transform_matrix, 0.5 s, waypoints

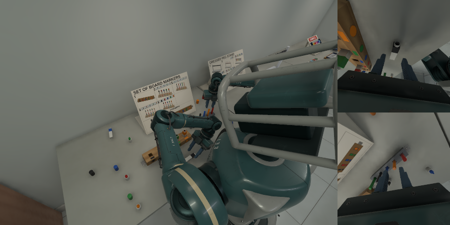R 462 -305 126, 0 0 -100, -48 -88 0, 30. L 280 -23 51, -3 57 -82, -100 -5 0, 44. Base. Camera -17 331 811, 59 -38 -71, -54 -84 0
right matrix: 0.880 -0.475 0.004 0.462 -0.475 -0.880 -0.002 -0.305 0.005 0.000 -1.000 0.126; gripper: 0.030
left matrix: 0.039 -0.999 -0.028 0.280 -0.820 -0.048 0.570 -0.023 -0.571 0.001 -0.821 0.051; gripper: 0.044
base: 0.000 0.000 0.000

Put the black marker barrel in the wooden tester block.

right matrix: 0.880 -0.476 0.004 0.463 -0.476 -0.880 -0.002 -0.304 0.005 -0.001 -1.000 0.126
left matrix: 0.039 -0.999 -0.028 0.281 -0.821 -0.048 0.569 -0.023 -0.570 0.001 -0.822 0.018; gripper: 0.013
